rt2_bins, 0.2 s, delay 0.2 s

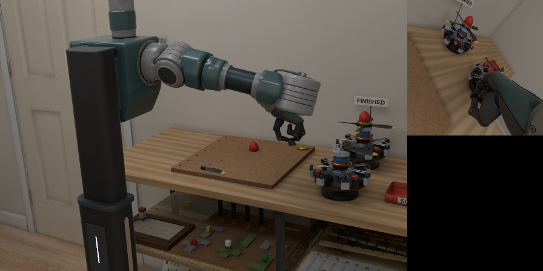R 398 -365 151, -4 1 -100, 48 -87 -2, 2, tips 17 34 106, 19 57 108, 7 45 63, -10 42 56, -22 42 51. Base. Camera -1105 -952 695, 82 49 -30, 50 -86 -5

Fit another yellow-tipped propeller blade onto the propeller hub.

0 124 87 139 129 130 98 255 128 128 128 128 128 128 128 128 128 128 128 128 128 128 128 128 128 128
